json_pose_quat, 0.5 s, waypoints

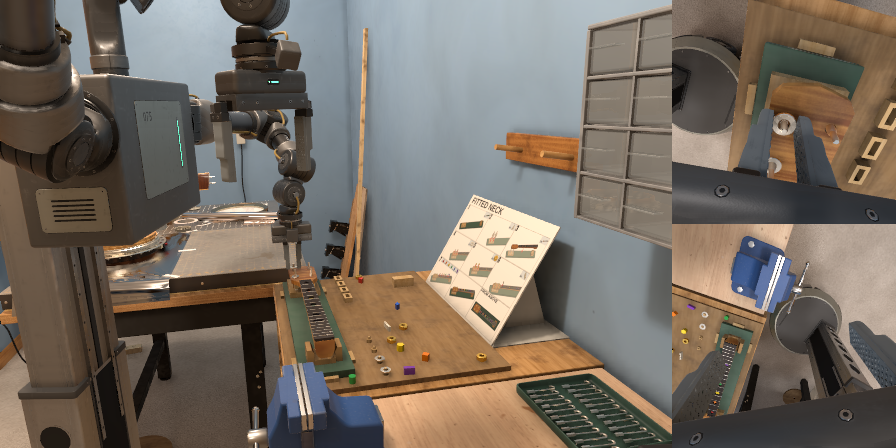R 381 -279 1342, 0 0 -100, -70 -72 0, 110. L 301 412 980, 0 0 -100, 98 21 0, 20. Base. Camera 502 -921 1417, -5 97 -23, 100 4 -4
{"right": {"position": [0.381, -0.279, 1.342], "rotation": [0.000, 0.926, -0.377, -0.001], "gripper": 0.110}, "left": {"position": [0.301, 0.412, 0.980], "rotation": [0.000, -0.627, -0.779, 0.001], "gripper": 0.020}, "base": [0.000, 0.000, 0.000]}

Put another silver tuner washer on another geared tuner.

{"right": {"position": [0.381, -0.280, 1.342]}, "left": {"position": [0.302, 0.412, 0.972], "rotation": [-0.001, -0.627, -0.779, 0.001], "gripper": 0.000}}
